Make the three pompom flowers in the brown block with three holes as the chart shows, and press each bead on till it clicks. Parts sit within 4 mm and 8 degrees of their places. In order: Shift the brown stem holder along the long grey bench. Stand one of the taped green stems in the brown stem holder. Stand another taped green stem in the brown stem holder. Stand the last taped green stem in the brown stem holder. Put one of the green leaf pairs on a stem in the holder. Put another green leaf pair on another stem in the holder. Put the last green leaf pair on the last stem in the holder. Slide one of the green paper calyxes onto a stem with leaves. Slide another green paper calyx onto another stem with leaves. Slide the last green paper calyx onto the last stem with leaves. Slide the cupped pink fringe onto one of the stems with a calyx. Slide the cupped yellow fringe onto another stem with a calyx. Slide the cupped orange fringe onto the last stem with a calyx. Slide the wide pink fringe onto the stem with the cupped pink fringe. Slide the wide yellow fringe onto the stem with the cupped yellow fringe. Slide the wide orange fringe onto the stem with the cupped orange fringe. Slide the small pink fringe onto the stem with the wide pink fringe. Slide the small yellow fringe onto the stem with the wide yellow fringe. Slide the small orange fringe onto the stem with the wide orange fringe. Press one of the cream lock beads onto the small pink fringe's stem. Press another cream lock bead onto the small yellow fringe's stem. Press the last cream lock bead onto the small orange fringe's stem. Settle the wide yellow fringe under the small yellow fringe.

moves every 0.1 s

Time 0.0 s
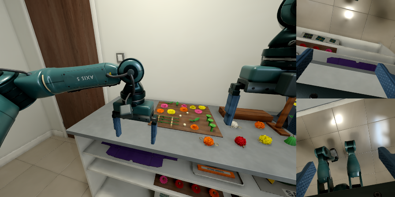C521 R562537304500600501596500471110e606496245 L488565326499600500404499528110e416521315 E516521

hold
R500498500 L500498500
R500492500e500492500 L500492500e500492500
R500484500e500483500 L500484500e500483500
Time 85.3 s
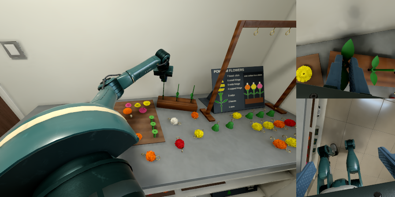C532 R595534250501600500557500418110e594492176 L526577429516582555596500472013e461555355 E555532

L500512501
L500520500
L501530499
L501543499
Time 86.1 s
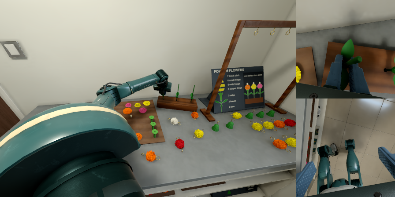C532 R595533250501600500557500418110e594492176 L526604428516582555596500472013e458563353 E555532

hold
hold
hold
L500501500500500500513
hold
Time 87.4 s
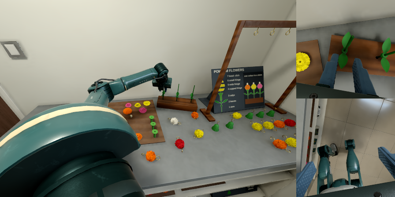C532 R595533250501600500557500418110e594492176 L523589418516582556596500472026e451558352 E555532

L490459470499501500504
L488464467499502500500
L485478464499504500510
L482496461499507500500
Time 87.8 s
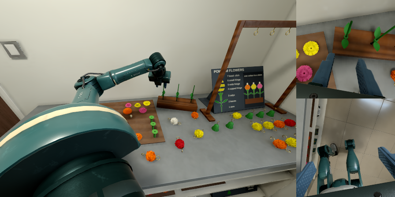C532 R595534250501600500557500418110e594492176 L518577404518582555595500468040e442552350 E555532

L482515463499508500500
L483531466500507500500
L484540469499507500500
L485542470499507500500
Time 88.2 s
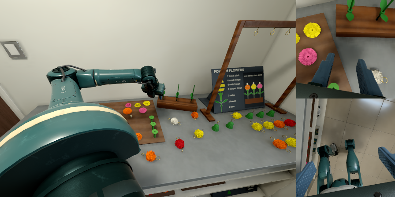C532 R595534250501600500557500418110e594492176 L511590390524582552591500458040e427541343 E555532

L485541471499506500500e483483486
L485541471499506500500
L488534476500506500500
L491525482500504500500
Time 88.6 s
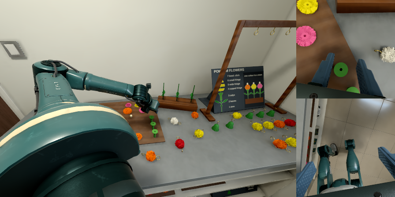C532 R595533250501600500557500418110e594492176 L506605379528582550587500451040e422534338 E555532

L495514489499502500500
L497507495
L499502499
hold
hold
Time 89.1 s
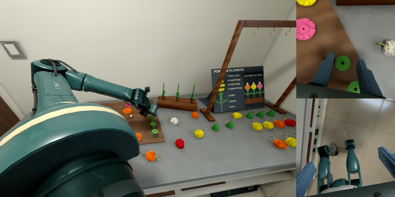C532 R595533250501600500557500418110e594492176 L505607377529582549586500450040e421533337 E555532

L500507503501500500500
L501514505
L501518504
L500516502
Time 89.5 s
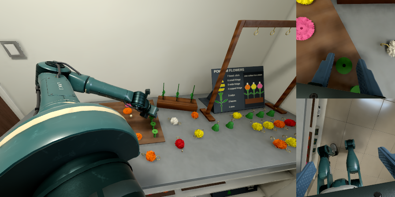C532 R595533250501600500557500418110e594492176 L505612379529582550586500450040e422535339 E555532

L500510500
hold
hold
L499500500500500500496
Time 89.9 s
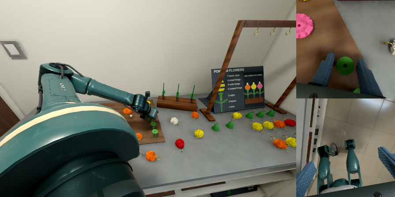C532 R595533250501600500557500418110e594492176 L505614379529582550586500450040e423536339 E555532

hold
L500500500500500500496
hold
L500500500500500500496
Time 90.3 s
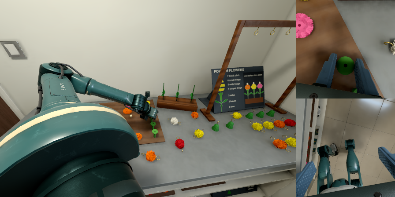C532 R595533250501600500557500418110e594492176 L505615379529582550586500450032e423536339 E555532

hold
L500500500500500500496
hold
L500500500500500500496
hold
L500500500500500500505
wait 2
L500492500
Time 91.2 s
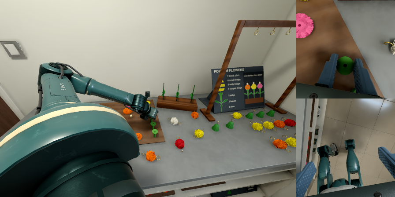C532 R595533250501600500557500418110e594492176 L505615379529582550586500450029e423536339 E555532

L500483500
L500472500
L503465501
L513460507
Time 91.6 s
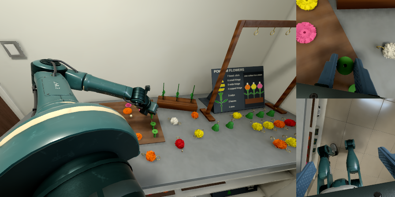C532 R595533250501600500557500418110e594492176 L505604379529582550586500450029e421533337 E555532

L524459513500501500500
L532460517
L536462518500501500500
L537463519
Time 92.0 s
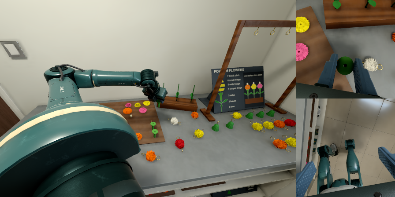C532 R595533250501600500557500418110e594492176 L517587385529582549586500449029e428541343 E555532

L537463519501501500500
L539466520501501500500
L541470521501501500500
L544475522501501500500e557515515
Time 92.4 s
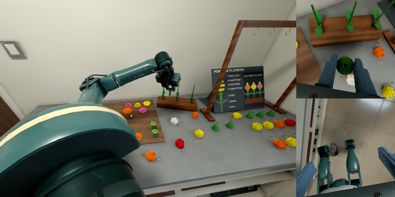C532 R595533250501600500557500418110e594492176 L533573393530582548585500447028e448555352 E555532

L546481523501502500500e557505511
L548487525
L548493525501501500500
L548498525501501500500
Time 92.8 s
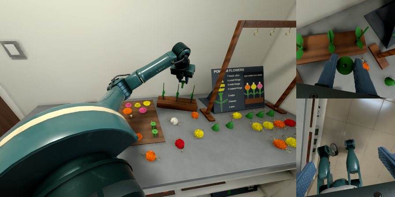C532 R595533250501600500557500418110e594492176 L553567403531583547584500445028e473556356 E555532

L546499524501501499500
L536500519502501499500
L524501513
L511501508
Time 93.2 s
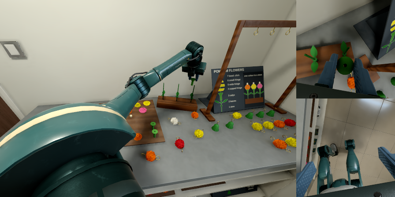C532 R595533250501600500557500418110e594492176 L568567411532582547583500444028e490553354 E555532

L503500504
hold
L499501500500500500500
L500501500
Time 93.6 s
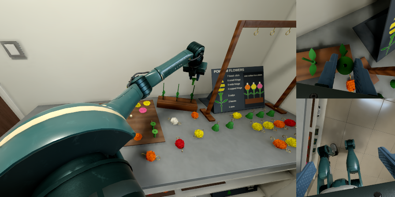C532 R595533250501600500557500418110e594492176 L569567412532582548583500444028e491552353 E555532

hold
L502500503
L506500508
L511501513
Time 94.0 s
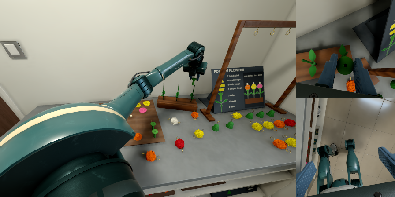C532 R595533250501600500557500418110e594492176 L570567413532582548583500444028e493552353 E555532

L515501516
L514503515
L509506510
L503509504
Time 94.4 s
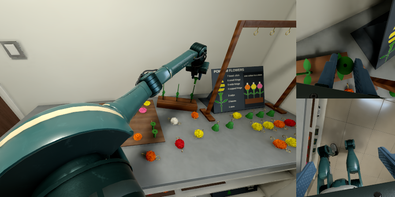C532 R595533250501600500557500418110e594492176 L575569419532582547583500444028e501548350 E555532

L501510502
L500515500
L500523500499500500500
L501535500
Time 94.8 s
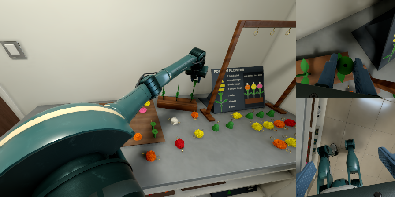C532 R595533250501600500557500418110e594492176 L576575419532582548583500444028e500551350 E555532

L501545500
L501544499
L500535500
L500520500
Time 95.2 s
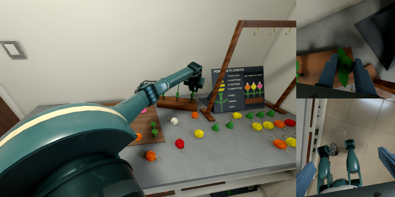C532 R595533250501600500557500418110e594492176 L576592419532582547583500444028e498559350 E555532

hold
L501501499
L500500500
hold
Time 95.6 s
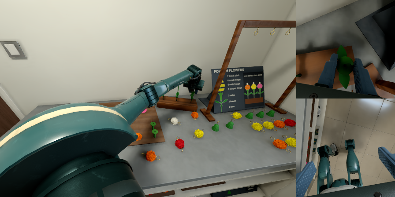C532 R595533250501600500557500418110e594492176 L576595419532582547583500444028e498560350 E555532

hold
hold
L500500500500500500511
hold
hold
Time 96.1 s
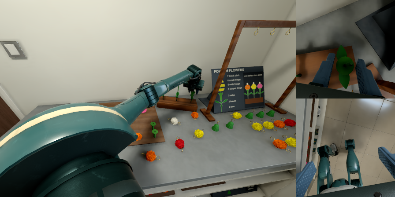C532 R595533250501600500557500418110e594492176 L576595419532582547583500444039e498560350 E555532

hold
L498495497
L495487492
L490475486
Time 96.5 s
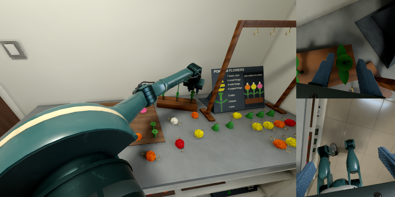C532 R595533250501600500557500418110e594492176 L575591417532582547583500444039e496560350 E555532

L484465479
L477463472500502500500
L469468468500505500500
L461479466499507500500
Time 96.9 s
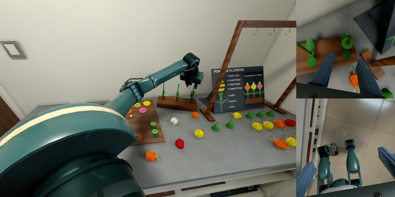C532 R595533250500600500557500418110e594492176 L564577405534581547580500440039e483559354 E555532

L456491466499510500500
L455503467499511500500
L455511468499511500500
L456519469499511501500
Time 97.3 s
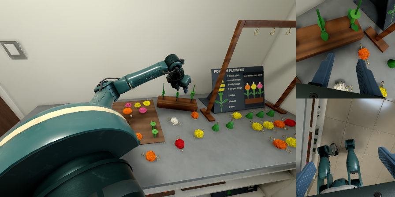C532 R595533250500600500557500418110e594492176 L545578391541581541571500429039e457558354 E555532

L458525470499511501500
L460529470499510500500
L461531470499510500500
L461531471499510500500
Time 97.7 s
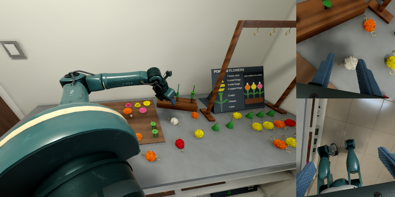C532 R595533250500600500557500418110e594492176 L529590379546582534559500420039e433547346 E555532

L461531472499510500500
L461531472500509500500
L462531472500509500500
L467527476499508500500
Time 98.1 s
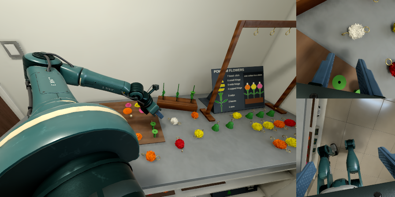C532 R595533250501600500557500418110e594492176 L513603367550582528548500412039e420528335 E555532

L475520482499506500500
L485512489500504500500
hold
L499501499
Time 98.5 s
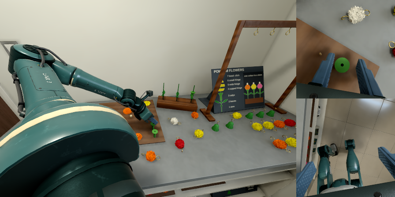C532 R595533250501600500557500418110e594492176 L507607363552582525544500410039e418522331 E555532

L500500500
hold
L500505501
L500512502499500501500
L500517502
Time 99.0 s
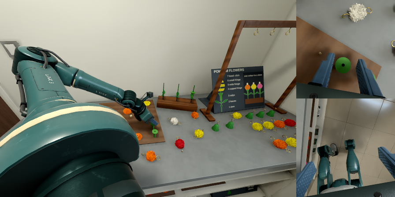C532 R595533250501600500557500418110e594492176 L507610364551582525544500410039e419524332 E555532

L500518501
L500514500
hold
hold
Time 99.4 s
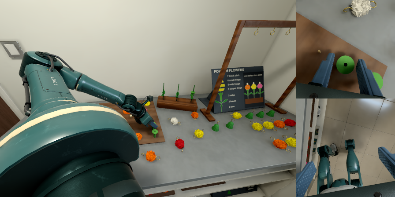C532 R595533250501600500557500418110e594492176 L507615364551582525544500410039e420527335 E555532

hold
L500500500500500500496
hold
L500500500500500500496
hold
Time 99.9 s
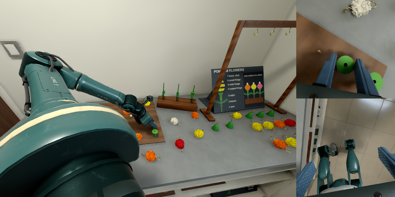C532 R595533250501600500557500418110e594492176 L507615364551582525544500410032e420527334 E555532

L500500500500500500496
hold
L500500500500500500496
hold
L500500500500500500496
L500500500500500500505
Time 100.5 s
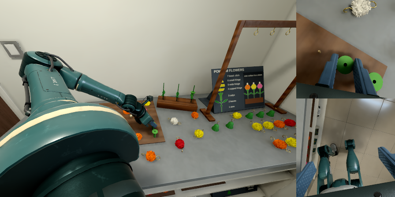C532 R595533250501600500557500418110e594492176 L507615364551582525544500410028e420527334 E555532

hold
hold
L500492500500500500505
L500483500
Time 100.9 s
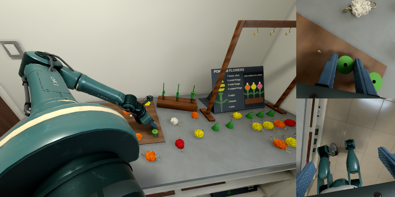C532 R595533250501600500557500418110e594492176 L507614364551582525544500410028e420526334 E555532

L500472501
L502464503500499500500e494485488
L510460513500496500500
L518459524500494500500
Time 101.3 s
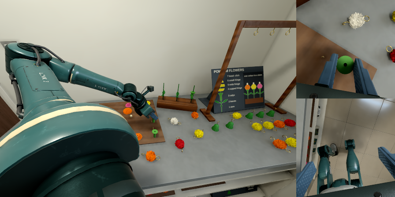C532 R595533250501600500557500418110e594492176 L509600366550582526546500411028e418522331 E555532

L523461532500492500500
L525462535500490500500
L525463535500489500500
L526463536501490500500
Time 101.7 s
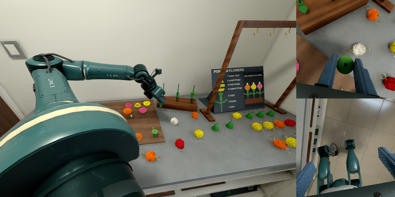C532 R595533250501600500557500418110e594492176 L519584380546583532558500418028e423532338 E555532

L526465537501490500500
L526467539501489500500
L528475542501487500500
L531482543501487500500
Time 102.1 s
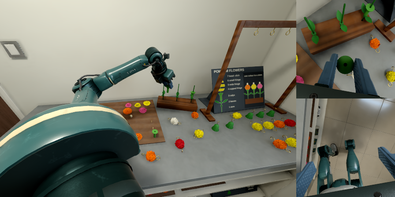C532 R595533250501600500557500418110e594492176 L530570396541582539570499428028e444556350 E555532

L533490544501487500500
L531496542501487501500
L525499534501490501500
L517499525502493501500
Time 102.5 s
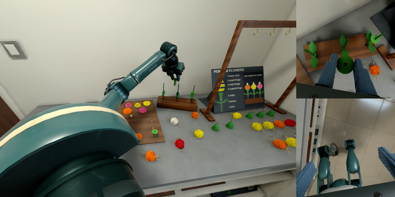C532 R595534250501600500557500418110e594492176 L542568413533583544581499441028e468560355 E555532

L508499513502496500500
L503500505
hold
hold
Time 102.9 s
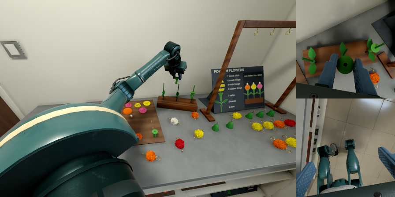C532 R595533250501600500557500418110e594492176 L545568416532582547583500444028e472559355 E555532

L504501506501500500500
L508501512
L513501516501500500500
L515501517
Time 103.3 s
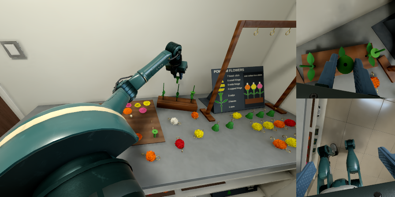C532 R595534250501600500557500418110e594492176 L547568420532582547583500444028e477558355 E555532

L512504513
L506507508
L502510503
L500513501
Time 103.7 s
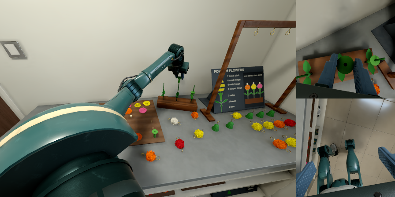C532 R595534250501600500557500418110e594492176 L551571424532582548583500444028e481558355 E555532

L501519500
L501528499
L501540499
L500546499
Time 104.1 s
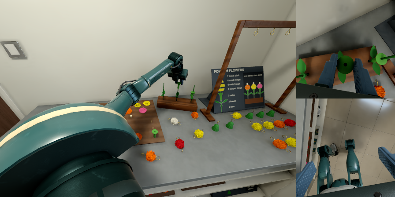C532 R595533250501600500557500418110e594492176 L551582424532582548583500444028e478563354 E555532

L500540499
L501528500
L500514500
hold
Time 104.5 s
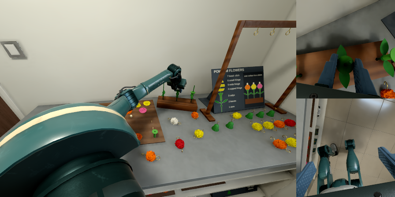C532 R595534250501600500557500418110e594492176 L551595424532582548583500444028e476568353 E555532

hold
L500501500
L500501500500500500511
hold
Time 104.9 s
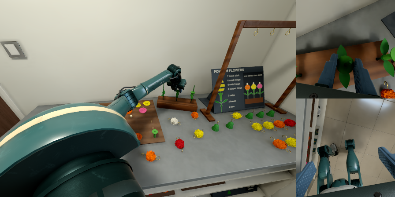C532 R595534250501600500557500418110e594492176 L551595424532582548583500444031e476568353 E555532

hold
hold
L500498499
L497491495
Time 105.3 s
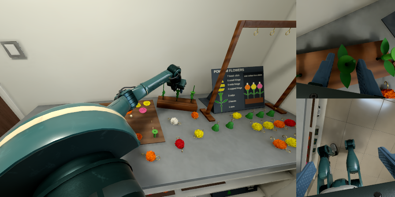C532 R595534250501600500557500418110e594492176 L551595424532582548583500444039e476568353 E555532

L493482490
L489470483
L485463477
L480464470500504500500
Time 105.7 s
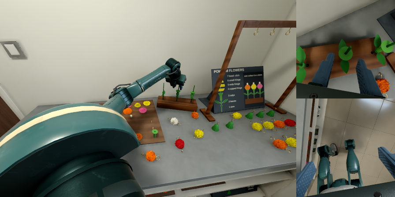C532 R595534250501600500557500418110e594492176 L547584417532581548583501444039e469565354 E555532

L477472463499508500500
L475486458499513500500
L474499455500516500500
L474512453500518500500
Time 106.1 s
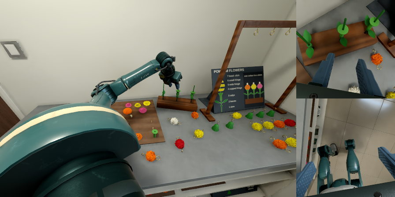C532 R595534250500600500557500418110e594492176 L537577400540581543573501431039e450561352 E555532

L475520454499518500500
L476525455499517500500
L477527456499517500500
L477529456499517500500e470434475
